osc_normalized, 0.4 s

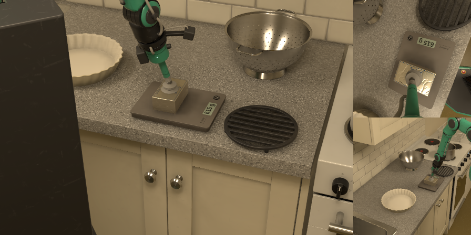R 244 -459 50, 13 -32 -94, -90 35 -25, 0. Camera -917 58 857, 75 -34 -57, -42 -91 -1

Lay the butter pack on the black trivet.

[-0.056, -0.048, 0.174, -0.004, 0.006, -0.039, 1.00]
